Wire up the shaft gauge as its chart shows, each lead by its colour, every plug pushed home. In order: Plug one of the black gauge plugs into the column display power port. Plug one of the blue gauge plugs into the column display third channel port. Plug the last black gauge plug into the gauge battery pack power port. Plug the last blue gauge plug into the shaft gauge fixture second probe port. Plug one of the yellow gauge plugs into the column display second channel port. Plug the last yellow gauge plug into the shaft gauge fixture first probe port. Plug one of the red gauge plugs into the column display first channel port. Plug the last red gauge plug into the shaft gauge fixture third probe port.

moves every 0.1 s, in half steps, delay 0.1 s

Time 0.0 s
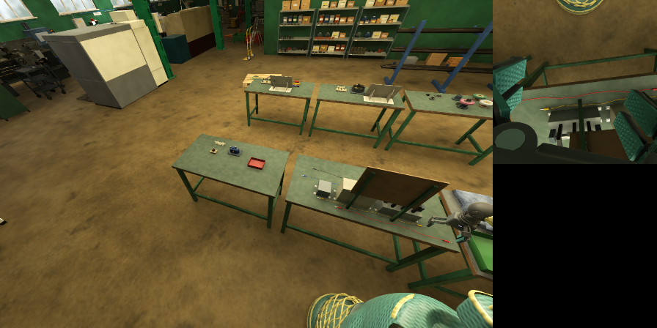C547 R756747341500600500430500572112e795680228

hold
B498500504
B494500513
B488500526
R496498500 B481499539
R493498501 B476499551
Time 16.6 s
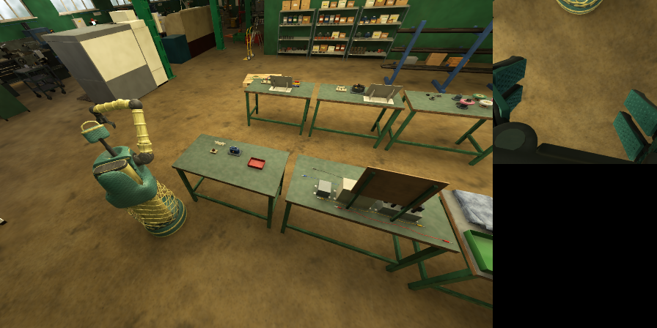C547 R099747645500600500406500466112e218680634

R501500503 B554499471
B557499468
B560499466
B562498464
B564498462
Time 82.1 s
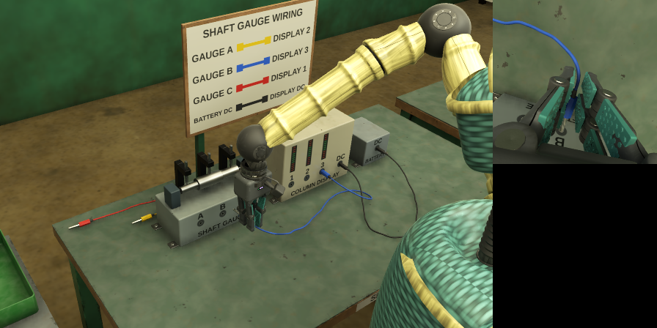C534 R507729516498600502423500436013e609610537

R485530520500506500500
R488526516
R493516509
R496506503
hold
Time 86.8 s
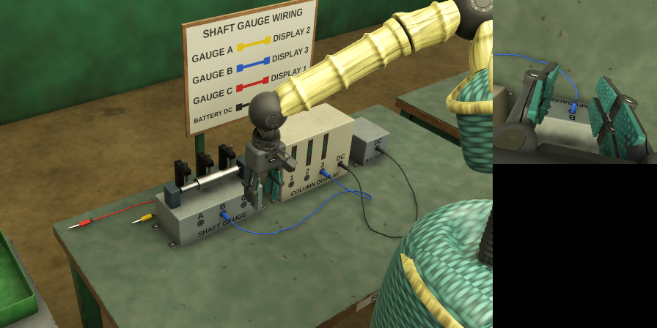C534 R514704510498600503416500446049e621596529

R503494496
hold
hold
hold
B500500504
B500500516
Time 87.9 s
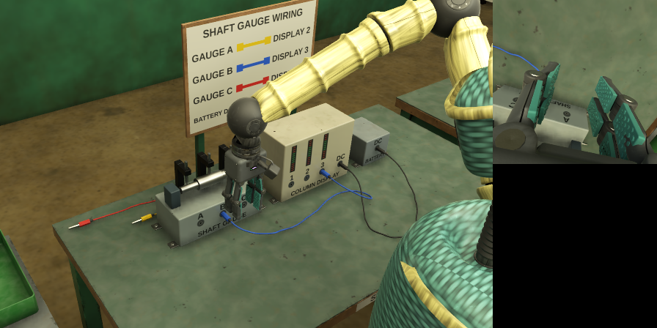C534 R499703496499600502424500435049e604595530

B500500563
B500500555
R502500500 B500500543
B500500529
R502498502
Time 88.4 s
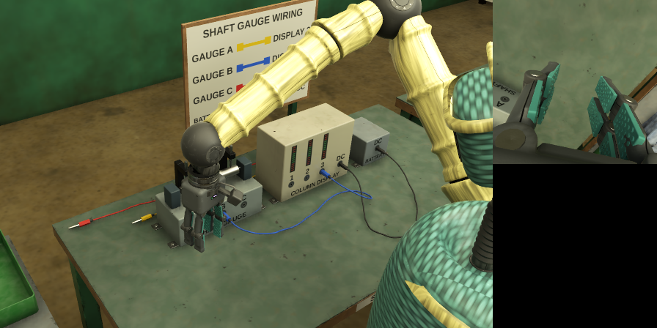C534 R480703470498600502440501420049e575595526

R503498504
hold
hold
hold
R492506517500492500500
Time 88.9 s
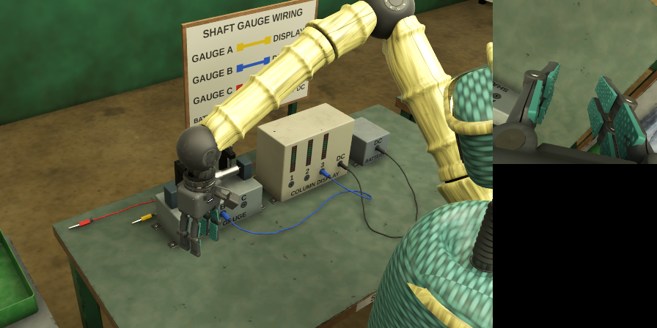C534 R479703468498600502441500419049e573595525

R487514540500482500500
R480522561500472500500e502540544
R473524572500466502500e501548552
R468522577500464502500e500550548
R464518575502464502500e498548543
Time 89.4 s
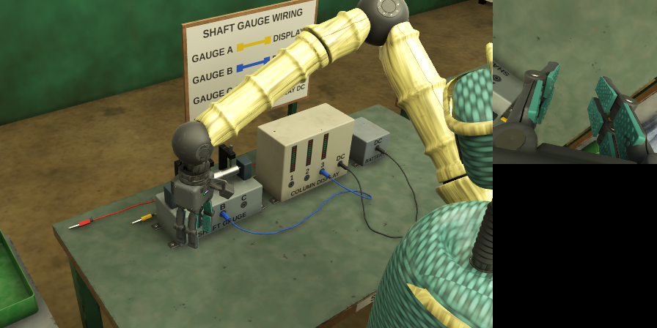C534 R474707480498600501458500409049e573603534

R459514574502464502500e495546537
R455508573500462502500e494544533
R455506571500464502500e492544529
R453504571502464502500e489544526
R449502569502464502500e485542520
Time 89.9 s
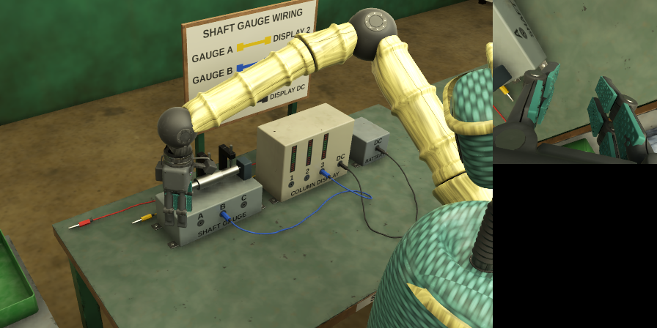C534 R463710500496600500492499400049e571617544

R449502569500464502500e482542518
R449500569501464504500e482542517
R449500569501464504500e480542513
R449500569500464502500e475540507
R449500569500464502500e472540504
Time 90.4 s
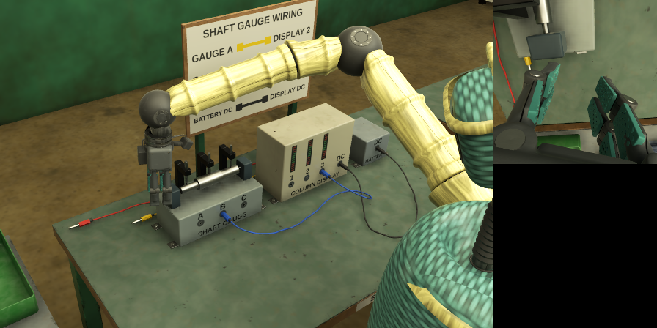C534 R448710520495600498527499404049e566629549

R447506570500464502500e468544502
R451518569502464502500e466546501
R459546554503472504500e468548502
R470572536500484502500e474550503
R485576520e482544504
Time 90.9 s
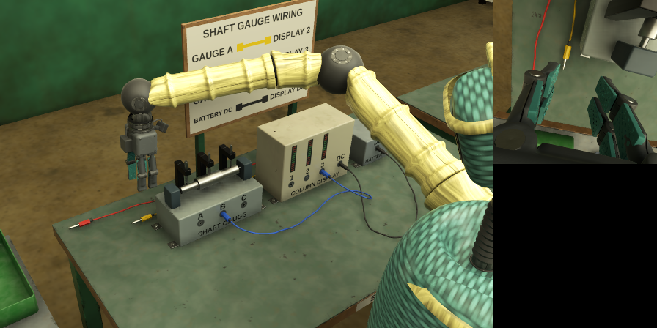C534 R435715538495600496557499418049e557642550

R493566509502498502500e491532505
R496546501e495522505
R498528498
R498514500
hold
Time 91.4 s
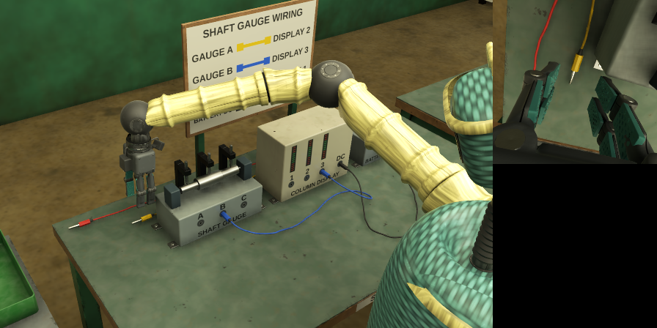C534 R432731542495600496560500420049e554651551

hold
hold
hold
R500526498500500500477
R500552498
R500564500
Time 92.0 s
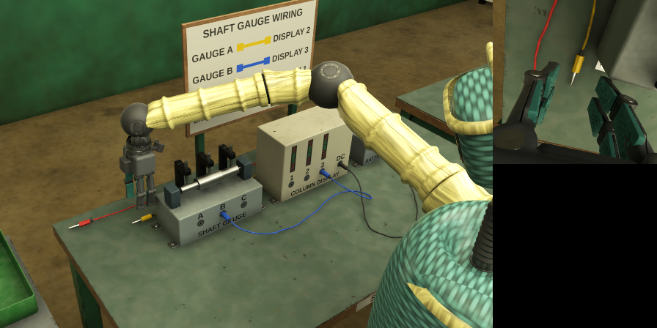C534 R432734542494600496560500420048e553652551

R500558500e493532505
R502544500
R500530500
R500518500
R500516498
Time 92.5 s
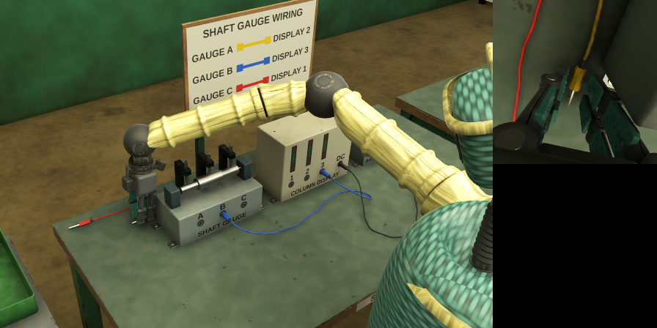C534 R432748542494600496560500420026e551658552

hold
hold
R500502500500500500475
hold
hold
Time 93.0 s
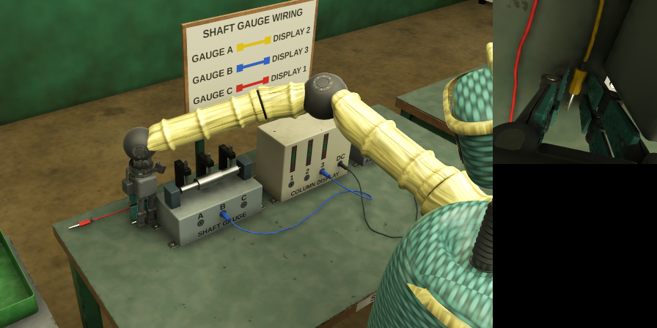C534 R432749542495600496560500420025e551659552

R500502500
R498500498
R487498494
R472494488
R461492481
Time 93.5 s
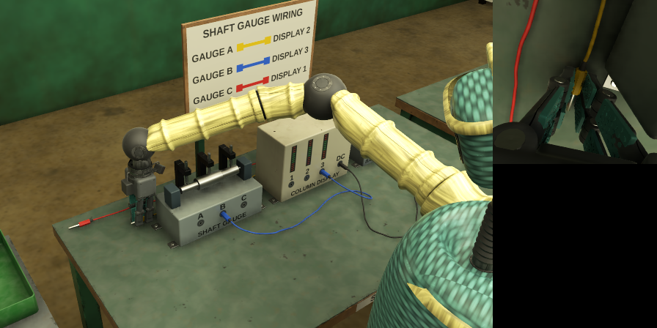C534 R431749541494600496560500420013e550659551

R459494479e464512474
R461500481e467516476
R464504485e469514476
R472504486e475512481
R480502488500500502527
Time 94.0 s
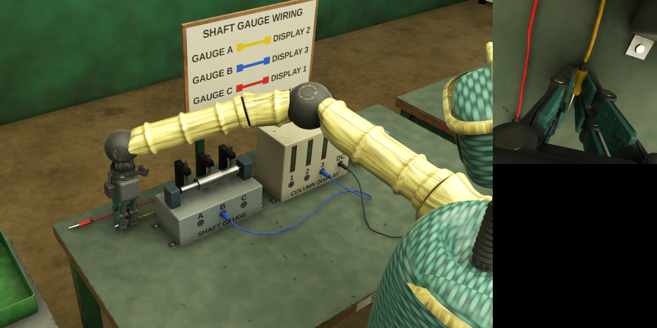C534 R421749536495600496560500420013e541662544

R491500495
hold
hold
hold
hold
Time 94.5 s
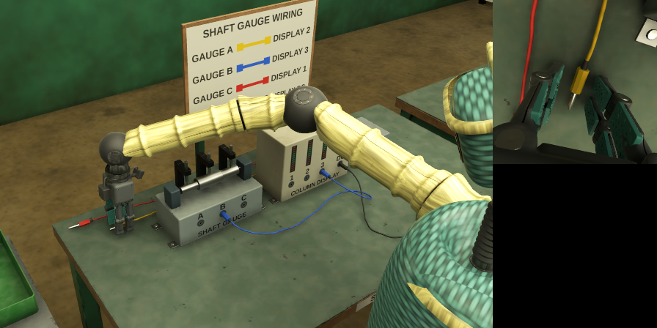C534 R418749535494600496560500420040e539664542

R515484510500500500485
R531470520
R540464527
R540474527
R524502517
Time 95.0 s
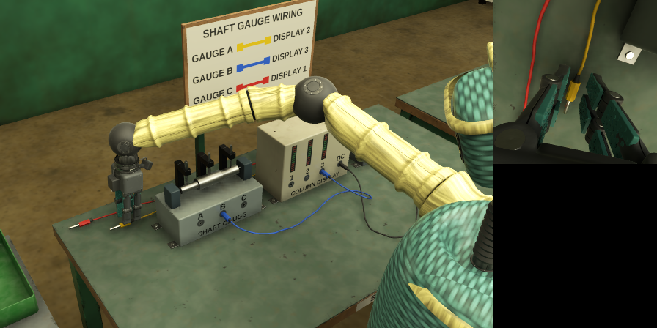C534 R425743539494600496560501420025e544659546

R509528505500500498500e505518507
R502532500
R502522502
R502512502
R500510500
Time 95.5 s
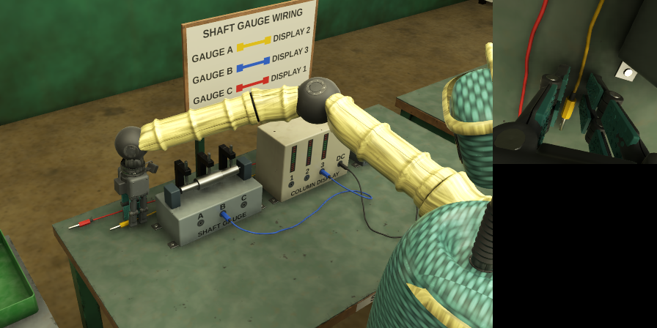C534 R427749541494600496560500420025e547661549

hold
R498506498
hold
hold
R498506498500500502490
R498506498500500502490
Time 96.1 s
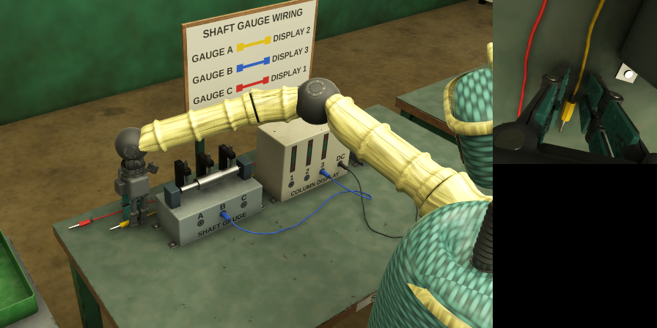C534 R427749541495600496559500420025e546661549

R498506498500500500479
hold
hold
R500504500
R500492500
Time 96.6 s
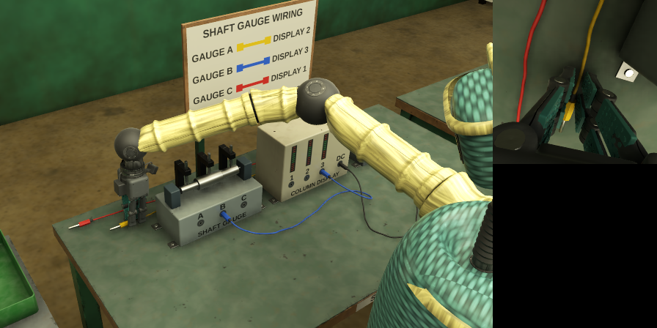C534 R427750541495600496559500420013e546661548

R500468500
R498440498498500502500e510478503
R493422495497500504500
R489414491495502507500
R482402486493502509500e514464498
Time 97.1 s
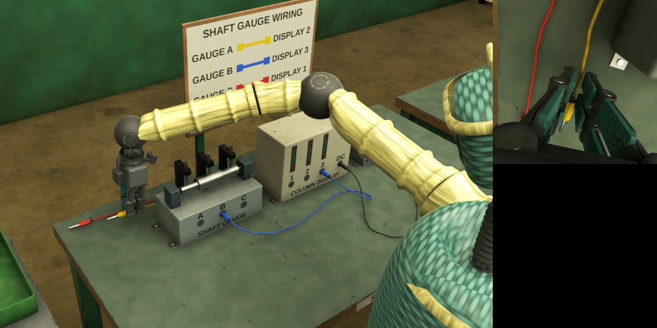C534 R426738541493600495559500420013e548656549

R477396479491502511500e510468497
R472396473490504513500e507466493
R468402468490508515500e505468491
R463404463490512517500e505470491
R462406461488514518500e503470490
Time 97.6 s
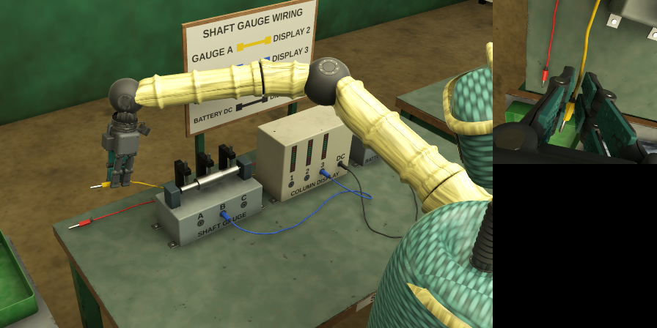C534 R420711534481597488556500417013e551646547

R462406459488516520500e503470490
R460406459488516520500
R460408457490514519500
R460406457491514521500
R464406454491516521500e502468484
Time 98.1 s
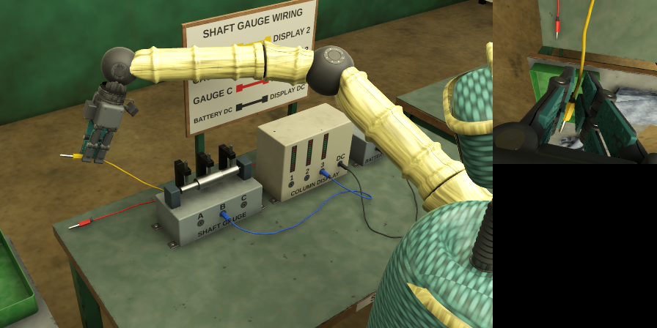C534 R409685523463591482543500410013e551637543

R467406452493516521500e504466483
R475410449493516521500e508460483
R484408444493518521500e518448482
R498410440494518519500e524444481
R510416436496516517500e530440480
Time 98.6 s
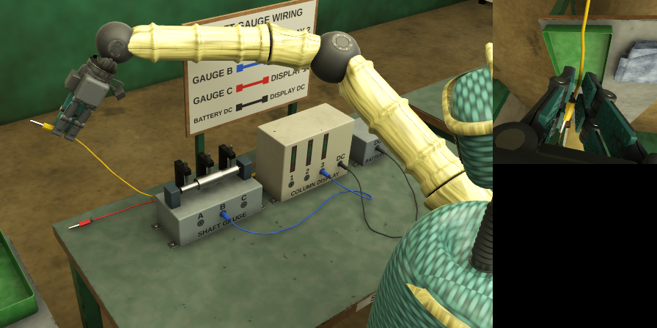C534 R401659509443581483528500404013e553626537

R518428435498514514500e534440481
R526440438498514512500
R536448439497512510500
R544454438499512508500
R550460439499512506500e547442474
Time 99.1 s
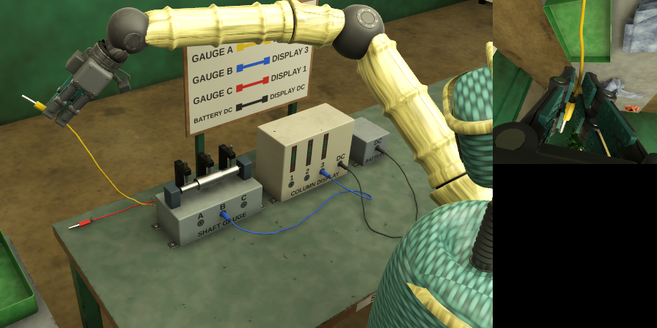C534 R407640492431572490514500401013e563608532

R554466438499510504500e547446476
R559474442498510502500e549446473
R563476441500508502500e548446469
R565478441500508500500e548450467
R563480443500510500500e548452465
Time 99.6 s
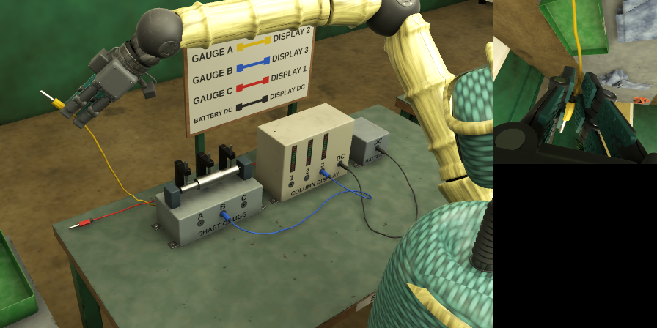C534 R423632475427568497504500400013e577592524

R563482443500508500500e548454463
R563482441500508500500e549454461
R565480441500510500500e547456459
R565480441500510500500e547458457
R563480443500508500500e549462457
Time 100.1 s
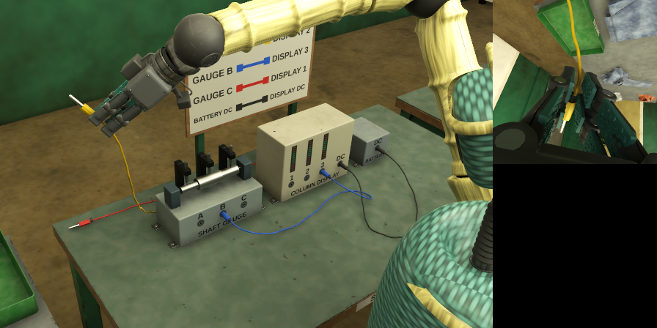C534 R441627460426567504495500400013e591579513

R563480443500508502500e549466455
R565482441500508502500e545470462
R565482441500508500500e530484484
R563482443500510500500e515498504
R561482445500510500500e499510520
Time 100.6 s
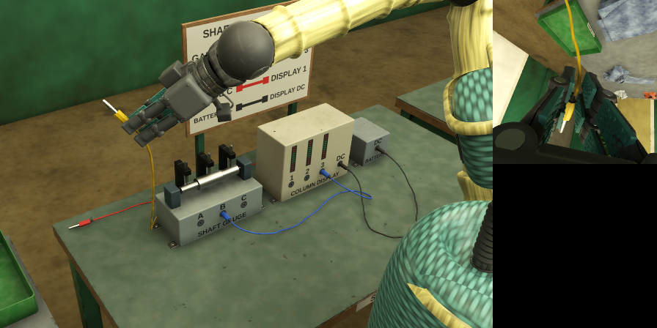C534 R460621444425566510487500401013e603570503

R561482445500508500500e494510519
R557482446500508500500e492508513
R552484451500508502500e498500498
R539488462500506502500e505494489
R527492474500504500500e499498494
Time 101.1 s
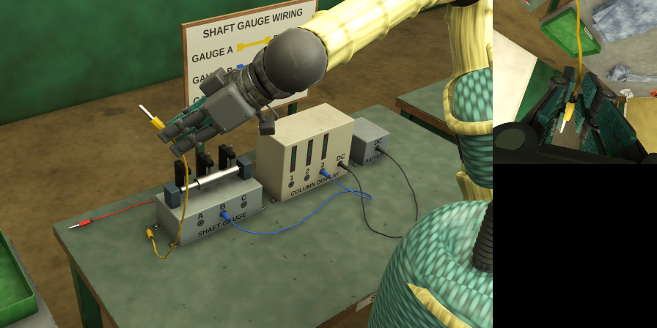C534 R476616430425564517478500402013e604571506

R516496484e494502499
Re496502501
R500500498
hold
hold
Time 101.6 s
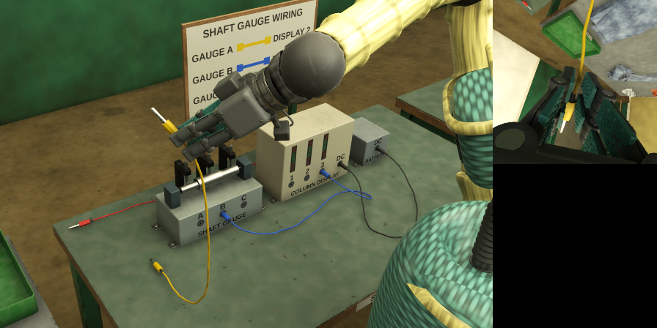C534 R480615426426564518476500403013e604571505

R510514517499502496500
R525532537499506494500e518510526
R540546557497510490500e528516541
R548558570496510488500e533520548
R548562574496510486500e535524552
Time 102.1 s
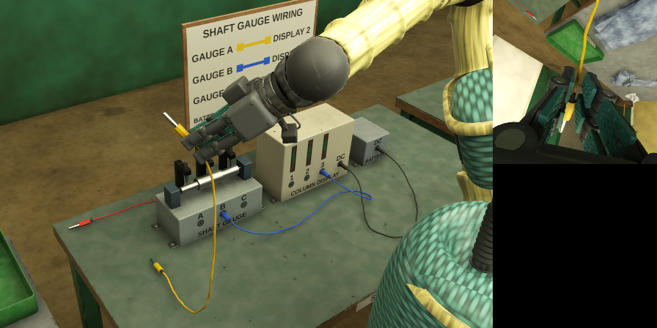C534 R485622433429567520473500404013e607573510

R548562572496512486500e535526550
R548564572496512486500e535528548
R550564572496512486500e537528548
R550562574494512487500e537532550
R550562572494512487500e537534550
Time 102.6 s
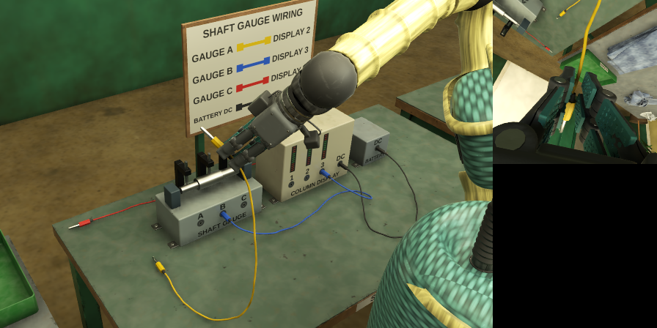C534 R499639454439576524463500407013e618581525

R550564572494512487500e537538548
R550562572496512486500e541540547
R550562572494512487500e540542545
R550562570494512487500e542544545
R548562572494512487500e542548545
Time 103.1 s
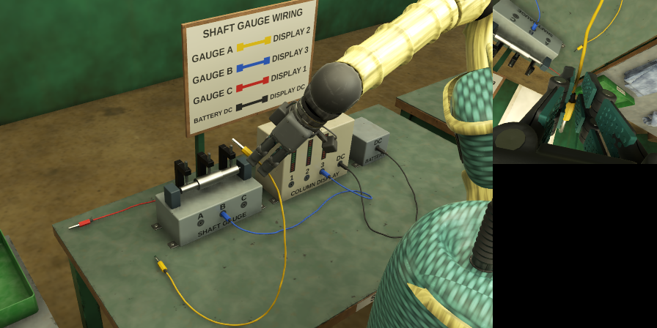C534 R512657475451584525453499412013e629592540

R548562572494512489500e546552544
R550562572494512489500e548556542
R550562570494512489500e550558542
R548560570492512489500e550562540
R548560572492512489500e553564537
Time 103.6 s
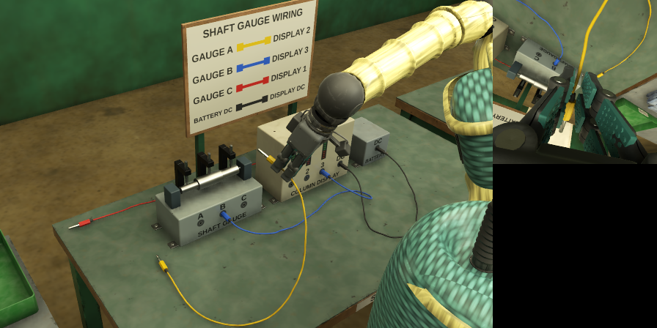C534 R526674495463590525444500417013e643608552

R550562572492512489500e555566531
R550562572494512489500e554568529
R548560572494512489500e554572527
R548562572492510489500
R548562570492510489500
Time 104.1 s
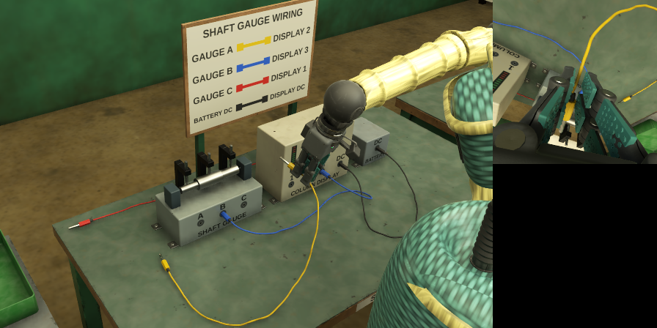C534 R539692516475595521435500424013e659627562

R550560572493512491500
R548560572493512491500
R548560572493512491500e551578505
R548560572493512491500e555580503
R548560572493512491500e550574497
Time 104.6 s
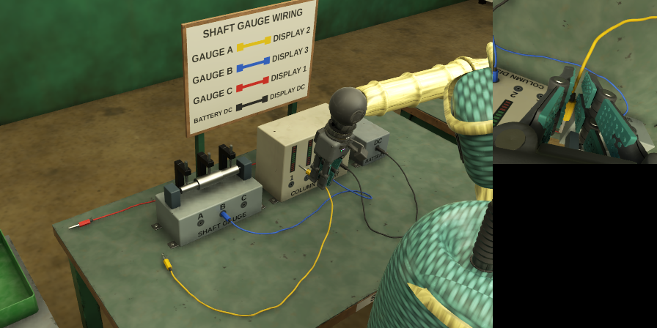C534 R553709536486598514427499431013e676649565

R548560570493512491500
R543556567493510491500
R534550558493508493500
R523546549495508495500
R507542539
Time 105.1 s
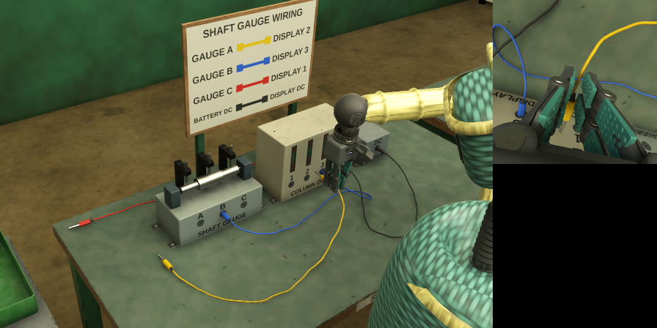C534 R565725555494600506421499439013e688667564

R494538529500502498500
R491530521
R492520513
R495510507
hold
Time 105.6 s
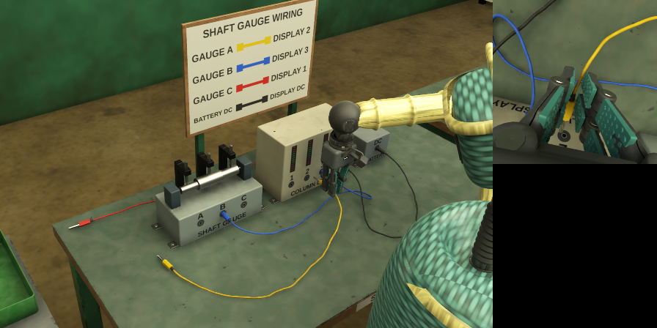C534 R565735562496600505419500441013e687668565

R498498498
hold
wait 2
R498498498
hold
hold
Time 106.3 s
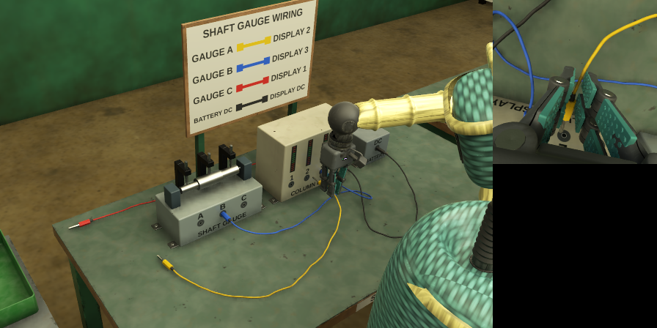C534 R564736563496600505419500441013e687668565

R500498498
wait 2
R488506502
R478512503
R481510507
R489504508
R493500509
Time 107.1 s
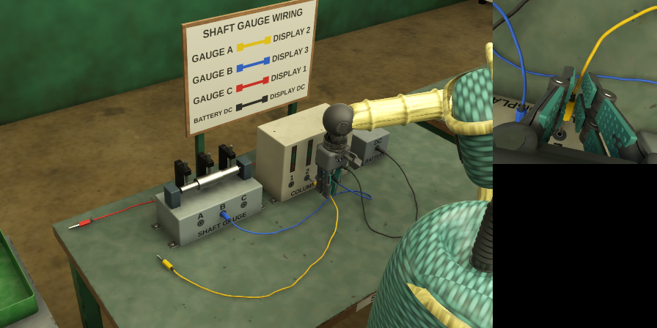C534 R561737564496600505419500441013e683665566

R491500509
hold
hold
hold
hold
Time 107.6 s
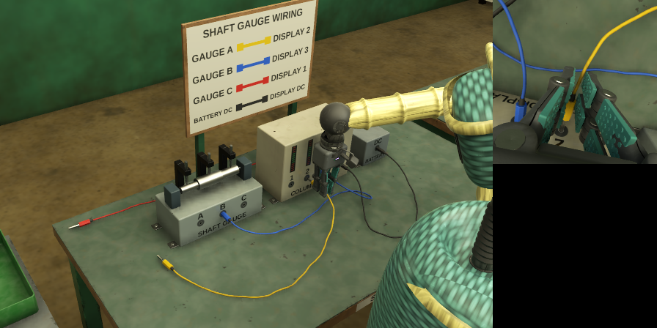C534 R560738565496600505419500441013e681664567

R493498507
R486498516
R484498518
R486500518e491500505
R488500516
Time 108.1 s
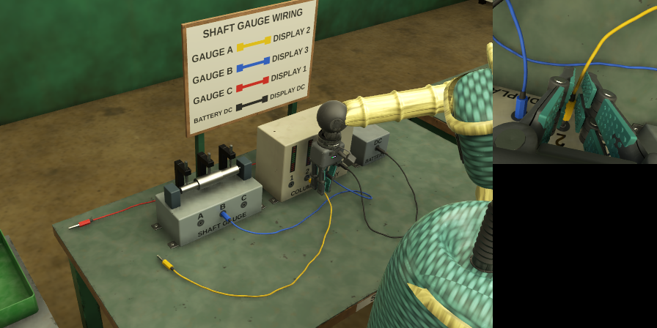C534 R558737568497600505419500441013e679662567

R486500516
R486500518
R488500514
R491500509
hold
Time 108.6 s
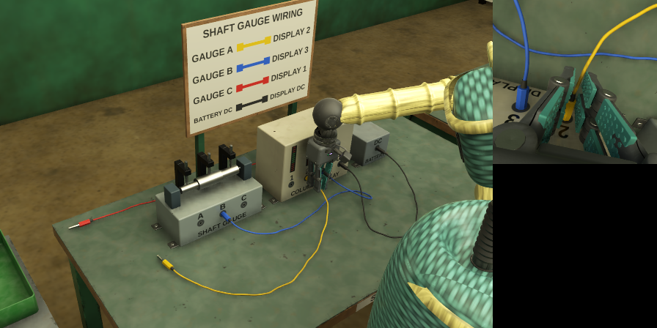C534 R556737571497600505419500441013e676661568

hold
R498500502
R500500498
R501500496
hold
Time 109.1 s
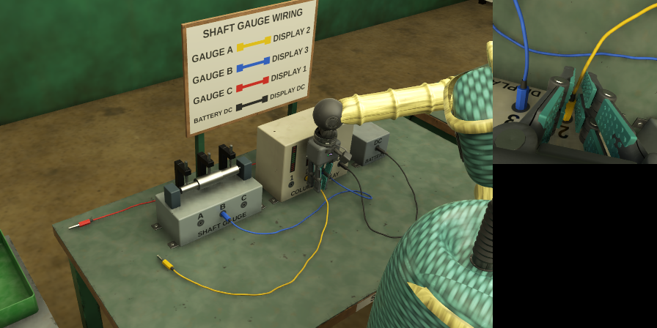C534 R556738571496600505419500441013e677662568

R502498498
hold
R501498496502500500519
hold
R502498498500500500500
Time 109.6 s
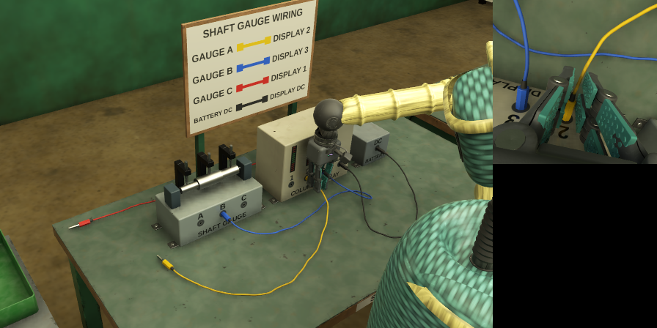C534 R556738570496600506419500441021e677662568

hold
R500496498
R499478492
R498458484500500500516
R485452464500498500500
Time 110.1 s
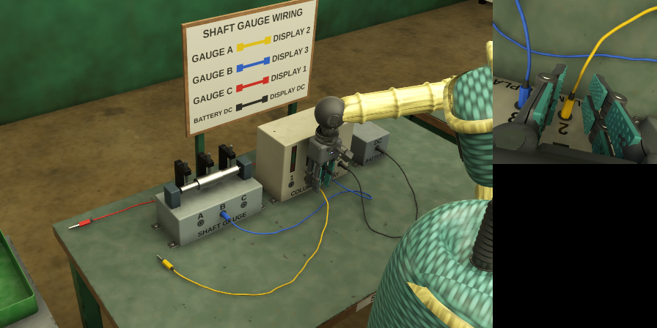C534 R556734569496600505419500441032e678661568

R468460440
R451470422500498498500e443450510
R446476412e431450511
R440478411498496500500
R436480412498496500500
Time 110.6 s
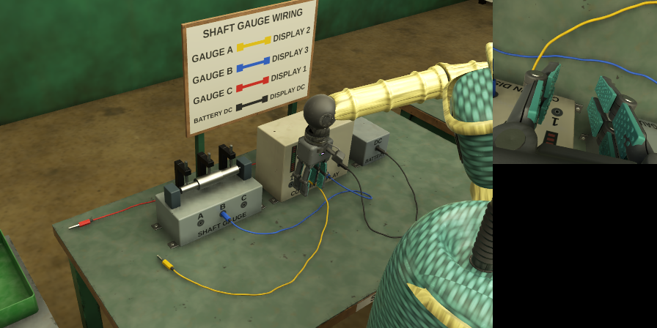C534 R545725550497600506421501439048e667651569

R430486416498496500500e399440501
R423490419498496500500e393448500
R415492424498496500500e385452497
R412496431498496500500e382458491
R411500435498496500500e383466487
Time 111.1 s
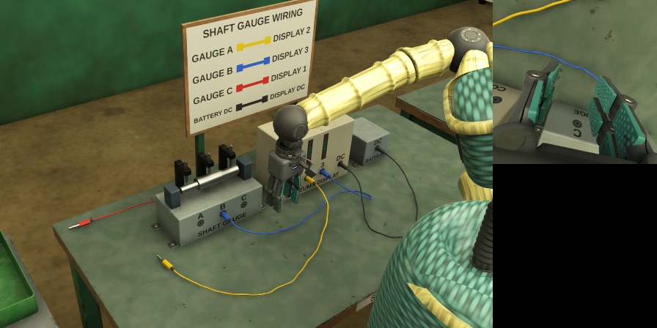C534 R525722528497600505423501436048e638634569

R409502437498496500500e383472483
R407502440e385478481
R405502440498498500500e386484477
R403504440498496500500e387488473
R404506444498496502500e393494470
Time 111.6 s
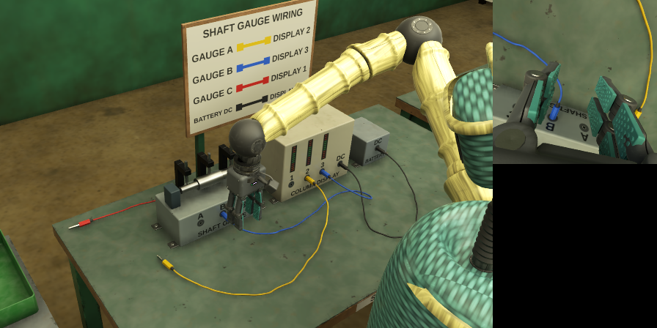C534 R500722510499600504425501434048e605626563

R402512448498496502500e395502468
R401516455498496502500e399510467
R400522463e401520467
R403526470498498500500e409524468
R416526477498496500500e424524472
